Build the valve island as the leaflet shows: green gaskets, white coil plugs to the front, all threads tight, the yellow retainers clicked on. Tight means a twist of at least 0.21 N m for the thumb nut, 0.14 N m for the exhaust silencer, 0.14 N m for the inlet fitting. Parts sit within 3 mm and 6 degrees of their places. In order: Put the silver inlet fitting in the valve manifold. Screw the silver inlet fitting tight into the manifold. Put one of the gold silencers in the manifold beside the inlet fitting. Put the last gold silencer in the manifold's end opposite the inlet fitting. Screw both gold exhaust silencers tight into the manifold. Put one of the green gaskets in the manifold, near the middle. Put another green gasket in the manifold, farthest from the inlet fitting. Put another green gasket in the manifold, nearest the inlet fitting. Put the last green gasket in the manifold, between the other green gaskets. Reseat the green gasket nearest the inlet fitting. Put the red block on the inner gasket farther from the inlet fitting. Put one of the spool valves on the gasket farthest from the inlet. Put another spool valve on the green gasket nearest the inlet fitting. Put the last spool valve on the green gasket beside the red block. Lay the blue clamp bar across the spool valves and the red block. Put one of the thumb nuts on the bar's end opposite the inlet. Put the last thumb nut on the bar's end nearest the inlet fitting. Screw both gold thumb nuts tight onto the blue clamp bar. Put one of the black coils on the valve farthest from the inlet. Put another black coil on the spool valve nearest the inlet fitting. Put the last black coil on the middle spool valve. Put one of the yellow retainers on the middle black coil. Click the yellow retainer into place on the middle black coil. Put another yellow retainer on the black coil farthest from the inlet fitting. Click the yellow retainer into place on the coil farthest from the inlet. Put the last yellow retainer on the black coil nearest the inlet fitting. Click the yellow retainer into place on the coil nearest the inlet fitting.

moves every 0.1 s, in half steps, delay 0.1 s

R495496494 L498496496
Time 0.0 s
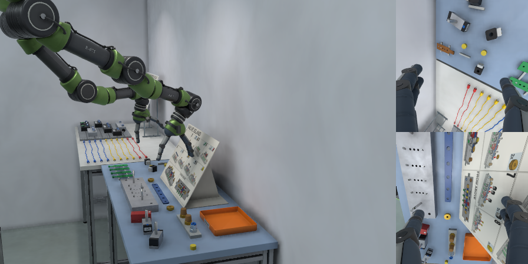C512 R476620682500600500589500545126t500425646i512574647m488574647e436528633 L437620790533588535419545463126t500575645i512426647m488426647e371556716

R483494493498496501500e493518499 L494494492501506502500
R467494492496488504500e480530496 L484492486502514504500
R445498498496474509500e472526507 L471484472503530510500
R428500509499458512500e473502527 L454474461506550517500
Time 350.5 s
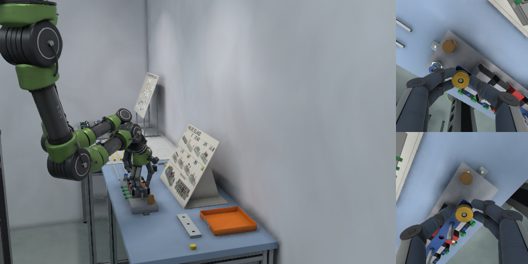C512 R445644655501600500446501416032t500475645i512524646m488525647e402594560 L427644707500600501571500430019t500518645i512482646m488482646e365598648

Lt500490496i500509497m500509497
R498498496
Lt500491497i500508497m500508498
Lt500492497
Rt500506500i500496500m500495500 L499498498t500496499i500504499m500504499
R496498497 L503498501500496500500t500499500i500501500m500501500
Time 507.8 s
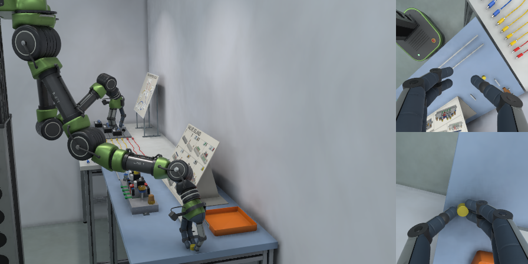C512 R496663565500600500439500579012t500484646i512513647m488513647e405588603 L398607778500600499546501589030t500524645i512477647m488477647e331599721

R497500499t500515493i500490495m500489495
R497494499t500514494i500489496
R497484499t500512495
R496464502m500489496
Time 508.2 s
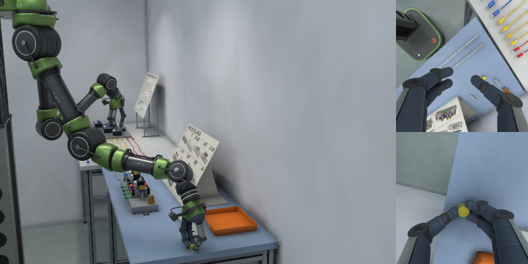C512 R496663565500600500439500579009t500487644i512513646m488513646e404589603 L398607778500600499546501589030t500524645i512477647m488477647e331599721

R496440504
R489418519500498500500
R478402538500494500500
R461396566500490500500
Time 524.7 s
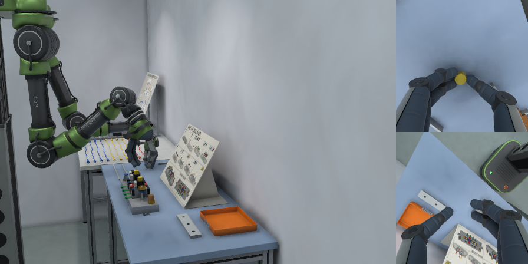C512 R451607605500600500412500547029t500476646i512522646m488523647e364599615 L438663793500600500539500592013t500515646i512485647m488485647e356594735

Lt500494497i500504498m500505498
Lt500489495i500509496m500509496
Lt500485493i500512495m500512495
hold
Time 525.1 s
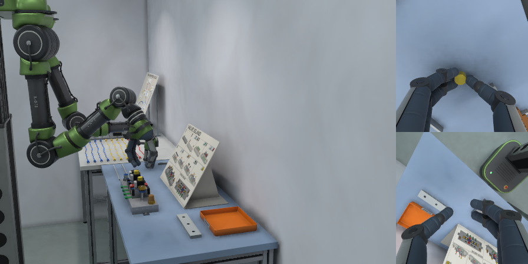C512 R451607605500600500412500547029t500476646i512522646m488523647e364599615 L437663793500600500539500592010t500513645i512487646m488487646e356594735

L499494498
L499484498
L499466498
L498446496
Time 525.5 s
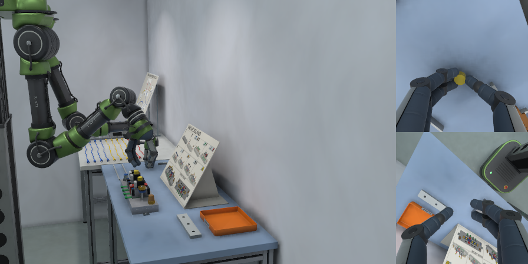C512 R451607605500600500412500547029t500476646i512522646m488523647e364599615 L438661793500600500539500592009t500513644i512487646m488487646e356594734

L497424481500504500500
L496406460500510500500
L494398429500518500500
L492398399500526500500
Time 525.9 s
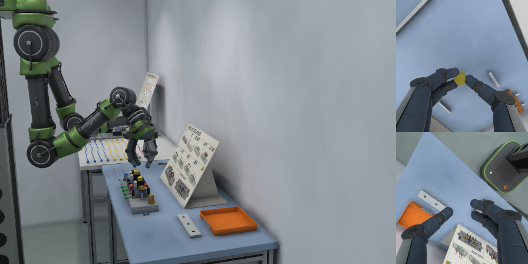C512 R451607605500600500412500547029t500476646i512522646m488523647e364599615 L437646787501600501543499590009t500513644i512487646m488487646e352596731

L492414372500534500500
L491432352498540501500
L491456343498542501500
L490476340498542501500
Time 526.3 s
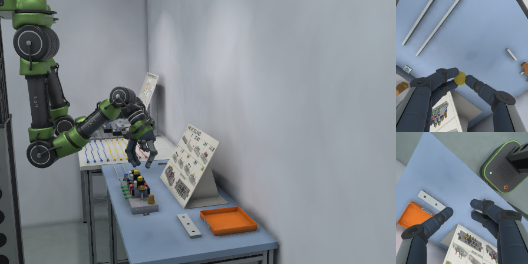C512 R451607605500600500412500547029t500476646i512522646m488523647e364599615 L436633763501600501562499579009t500513644i512487646m488487646e344598725

L490492340498542501500
L489498338498542501500
L490500337498544501500
L490502337498544501500
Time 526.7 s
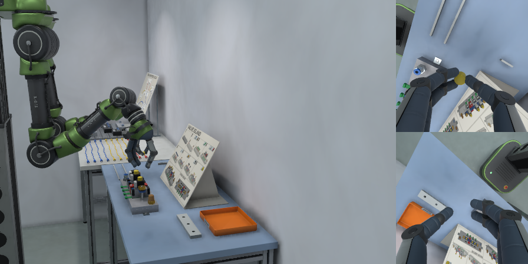C512 R451607605500600500412500547029t500476646i512522646m488523647e364599615 L433632736500600501579499561009t500513644i512487646m488487646e336599721

L490502342498542501500
L490502346498540501500
L490500364497536499500
L493500387497530499500
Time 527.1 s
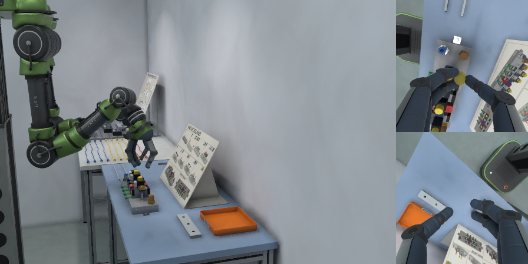C512 R451607605500600500412500547029t500476646i512522646m488523647e364599615 L432632709500600501592499540009t500513644i512487646m488487646e334599720

L493502419498522501500
L496502448498514501500
L496504475t500488495i500512495m500512495
L497508490
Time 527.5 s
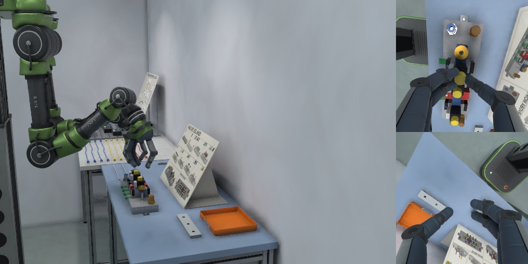C512 R451607605500600500412500547029t500476646i512522646m488523647e364599615 L431632698500600501595499530009t500513644i512487646m488487646e335599719

L497510499
hold
L498502501
hold
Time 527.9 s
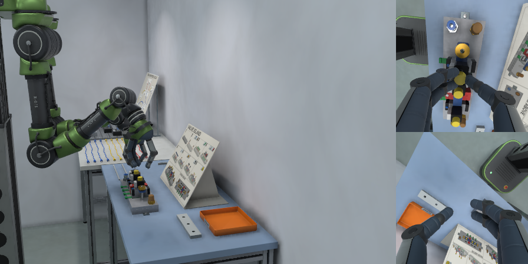C512 R451607605500600500412500547029t500476646i512522646m488523647e364599615 L431634698500600500595500530009t500513644i512487646m488487646e335599720

hold
L498500501498500501500
L499502503496500506500
L499504503497500508500
L500504500
L498506501499500503500
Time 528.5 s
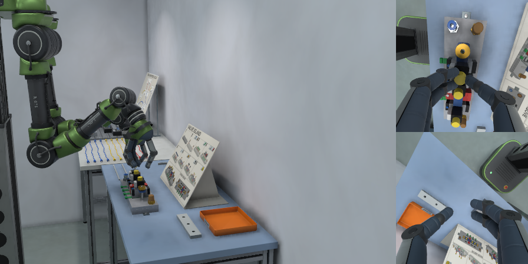C512 R451607605500600500412500547029t500476646i512522646m488523647e364599615 L431635698497600499595504530009t500513644i512487646m488487646e336599719

L497508499
L498508501
L497508499
L498506501
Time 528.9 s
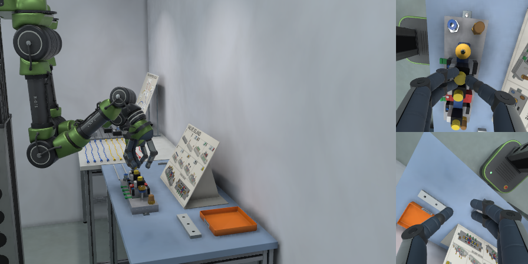C512 R451607605500600500412500547029t500476646i512522646m488523647e364599615 L431636698496600499595504530009t500513644i512487646m488487646e336599719

L498508501
L498506501
L498506501
hold
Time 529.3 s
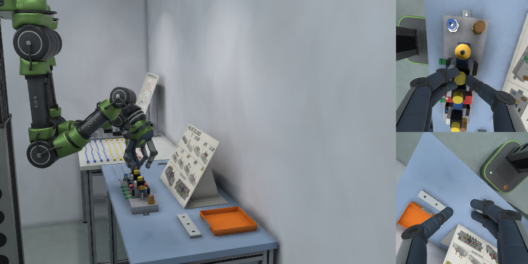C512 R451607605500600500412500547029t500476646i512522646m488523647e364599615 L431637698496600499595504530009t500513644i512487646m488487646e336599719

hold
hold
L500498500t500491497i500509497m500509497
L500496500t500497499i500503499m500503499
L500490500502500495500t500501500i500499500m500499500
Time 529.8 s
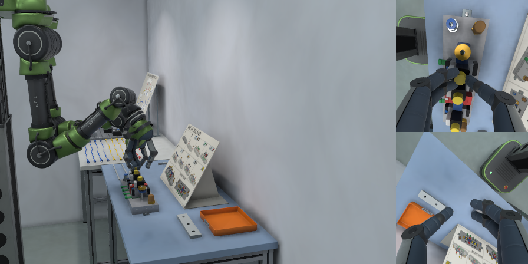C512 R451607605500600500412500547029t500476646i512522646m488523647e364599615 L431638698496600499595504530009t500513645i512487646m488487646e336599719

L497484499503500492500t500502500i500498500m500498500
L496480500503500492500t500503500i500497500m500497500
L497478499t500504500i500496500m500496500
L504482500t500513500i500487500m500487500
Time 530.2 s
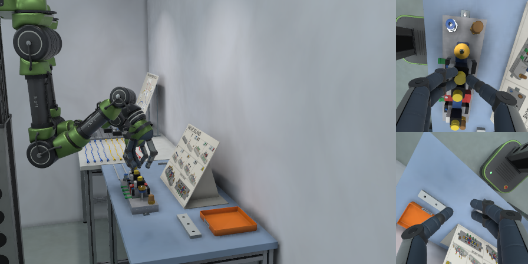C512 R451607605500600500412500547029t500476646i512522646m488523647e364599615 L431635698500600500595500530015t500516645i512484647m488484647e334599720

L515486499t500519501i500482500m500482500
L529494499
L538498499
L538500499t500504500
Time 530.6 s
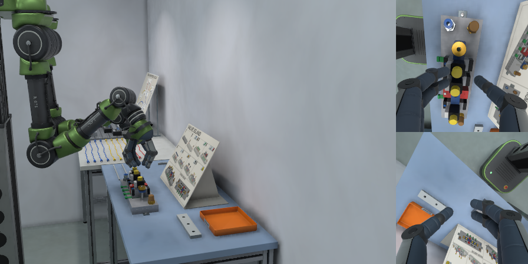C512 R451607605500600500412500547029t500476646i512522646m488523647e364599615 L434633698500600500595500530049t500534646i512467647m488467647e339598718

L529500499
L515500499
hold
hold
